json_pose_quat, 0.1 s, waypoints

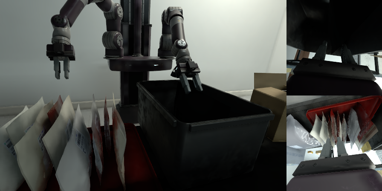R 419 -422 272, 51 1 -86, -1 100 0, 21. L 551 96 222, 69 1 -73, -1 100 0, 47. Camera 1060 -272 394, -91 27 -32, 27 96 3
{"right": {"position": [0.419, -0.422, 0.272], "rotation": [0.262, -0.007, 0.965, 0.001], "gripper": 0.021}, "left": {"position": [0.551, 0.096, 0.222], "rotation": [0.369, -0.003, 0.930, 0.003], "gripper": 0.047}}

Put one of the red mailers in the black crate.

{"right": {"position": [0.428, -0.420, 0.221], "rotation": [0.264, -0.002, 0.965, 0.001]}, "left": {"position": [0.496, 0.100, 0.266], "rotation": [0.369, -0.004, 0.929, 0.003]}}
